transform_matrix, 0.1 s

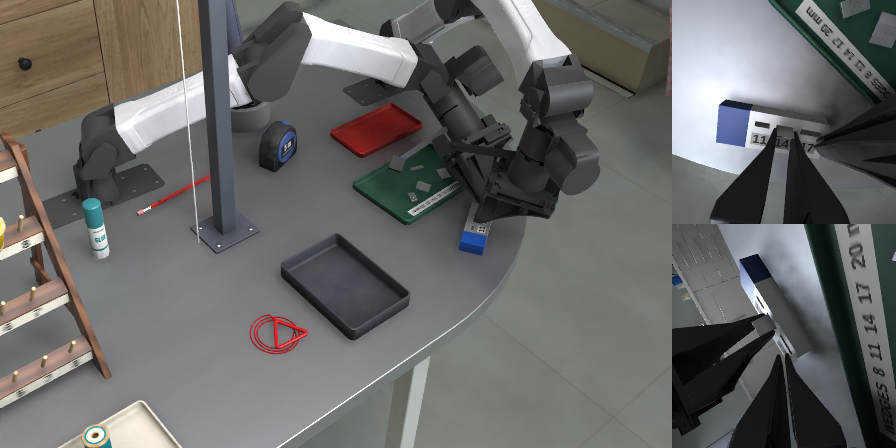R 426 172 29, 87 1 -49, -49 10 -87, 4. L 452 143 31, -10 -6 -99, -58 81 1, 14. Camera 1068 -639 866, -58 47 -67, 60 80 4
right matrix: -0.038 -0.489 0.872 0.426 -0.995 0.099 0.013 0.172 -0.092 -0.867 -0.490 0.029; gripper: 0.004
left matrix: -0.806 -0.584 -0.097 0.452 -0.581 0.812 -0.061 0.143 0.114 0.007 -0.993 0.031; gripper: 0.014

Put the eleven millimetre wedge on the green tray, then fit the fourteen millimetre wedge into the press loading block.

right matrix: -0.037 -0.489 0.871 0.425 -0.995 0.098 0.012 0.172 -0.092 -0.867 -0.491 0.029; gripper: 0.005
left matrix: -0.806 -0.584 -0.097 0.452 -0.581 0.812 -0.061 0.144 0.114 0.007 -0.993 0.031; gripper: 0.022
